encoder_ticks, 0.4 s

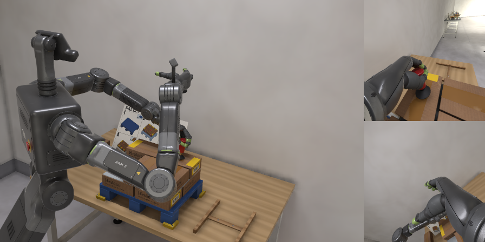R joints 61 52 -22 120 -96 49 -82, 434 -117 1391, 3 100 -3, 100 -3 -2, 96, tips 15 -12 123, 21 106 124, 4 106 125, -13 107 122, -28 104 102. L joints 87 30 -108 85 74 -12 56, 562 -13 991, -4 -58 -82, -92 35 -20, 0, tips 21 -58 115, 24 -66 123, 6 -72 124, -9 -30 82, -18 -32 68. Torso joints 369. Base. Camera -277 -1340 1832, 48 77 -41, 86 -51 5
2739,2637,1801,3418,957,2610,1119,96,15,-12,123,21,106,124,4,106,125,-13,107,122,-28,104,102,3035,2391,817,3018,2891,1907,2684,0,21,-58,115,24,-66,123,6,-72,124,-9,-30,82,-18,-32,68,369,0,0,2048

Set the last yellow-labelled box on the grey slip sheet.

2740,2638,1801,3420,956,2611,1122,96,15,-12,123,21,106,124,4,106,125,-13,107,122,-28,104,102,2981,2506,950,3135,2630,1794,2889,0,15,-78,99,21,-48,117,5,-55,117,-10,-35,91,-18,-33,68,369,0,0,2048
